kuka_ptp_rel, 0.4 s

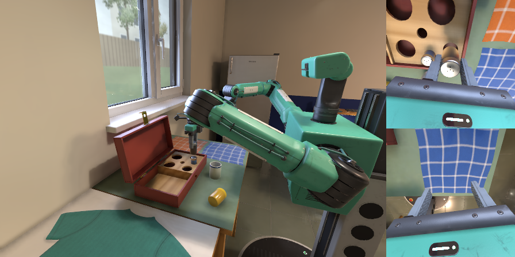R joints 141 61 -123 123 -64 89 -134, 441 -301 185, 0 0 -100, 15 -99 0, 80. L joints 114 2 -110 78 -61 78 -117, 587 -91 121, -1 0 -100, -10 -100 0, 37. Torso joints 459. Base. Camera 290 775 516, 31 -90 -31, -94 -33 2

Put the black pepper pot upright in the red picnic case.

L: PTP_REL {A1 -1.71, A2 0.03, A3 -0.96, A4 1.26, A5 -1.59, A6 -2.03, A7 1.02}
L: GRIP(28.8)
